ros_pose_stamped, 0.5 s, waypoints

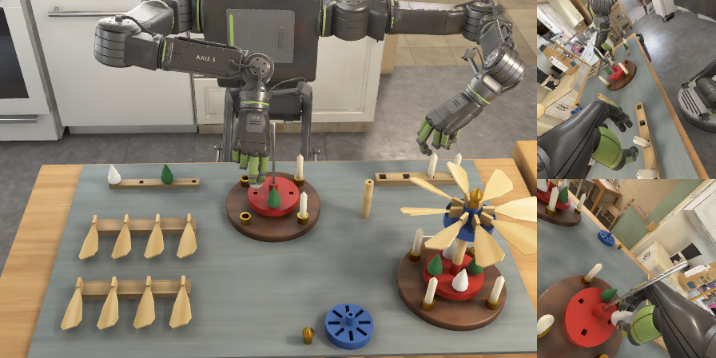R 478 18 106, 9 -10 -99, 99 9 8, 12, tips 15 31 124, 24 59 125, 6 59 125, -10 42 56, -22 41 51. L 365 413 115, -1 -1 -100, -35 94 0, 33, tips 14 -23 124, 24 -71 125, 6 -71 125, -10 -40 66, -22 -39 59. Base. Camera 1512 104 1008, -75 -4 -66, -6 100 0
right_pose: {position: {x: 0.4785, y: 0.0178, z: 0.1061}, orientation: {x: 0.676, y: 0.734, z: -0.007, w: 0.068}}
right_gripper: {position: 0.0124}
right_thumb: {thumb_x: 0.0153, thumb_y: 0.0314, thumb_z: 0.1239}
right_index: {index_x: 0.0241, index_y: 0.0587, index_z: 0.1250}
right_middle: {middle_x: 0.0060, middle_y: 0.0589, middle_z: 0.1250}
right_ring: {ring_x: -0.0100, ring_y: 0.0423, ring_z: 0.0560}
right_little: {little_x: -0.0217, little_y: 0.0414, little_z: 0.0512}
left_pose: {position: {x: 0.3646, y: 0.4132, z: 0.1149}, orientation: {x: 0.177, y: -0.984, z: 0.002, w: 0.003}}
left_gripper: {position: 0.0330}
left_thumb: {thumb_x: 0.0144, thumb_y: -0.0228, thumb_z: 0.1243}
left_index: {index_x: 0.0241, index_y: -0.0707, index_z: 0.1253}
left_middle: {middle_x: 0.0061, middle_y: -0.0709, middle_z: 0.1248}
left_ring: {ring_x: -0.0097, ring_y: -0.0404, ring_z: 0.0656}
left_little: {little_x: -0.0215, little_y: -0.0389, little_z: 0.0595}
base: {forward: 0.0000, left: 0.0000, turn_left: 0.000}

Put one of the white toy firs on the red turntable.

right_pose: {position: {x: 0.4773, y: 0.0170, z: 0.1062}, orientation: {x: 0.675, y: 0.735, z: -0.006, w: 0.068}}
right_gripper: {position: 0.0002}
right_thumb: {thumb_x: 0.0169, thumb_y: 0.0443, thumb_z: 0.1204}
right_index: {index_x: 0.0228, index_y: 0.0517, index_z: 0.1231}
right_middle: {middle_x: 0.0057, middle_y: 0.0517, middle_z: 0.1215}
right_ring: {ring_x: -0.0105, ring_y: 0.0418, ring_z: 0.0565}
right_little: {little_x: -0.0210, little_y: 0.0405, little_z: 0.0518}
left_pose: {position: {x: 0.3648, y: 0.4125, z: 0.1108}, orientation: {x: 0.174, y: -0.985, z: -0.001, w: 0.002}}
left_thumb: {thumb_x: 0.0145, thumb_y: -0.0226, thumb_z: 0.1243}
left_index: {index_x: 0.0241, index_y: -0.0712, index_z: 0.1254}
left_middle: {middle_x: 0.0061, middle_y: -0.0708, middle_z: 0.1248}
left_ring: {ring_x: -0.0098, ring_y: -0.0400, ring_z: 0.0651}
left_little: {little_x: -0.0214, little_y: -0.0389, little_z: 0.0597}
base: {forward: 0.0000, left: -0.0001, turn_left: 0.000}
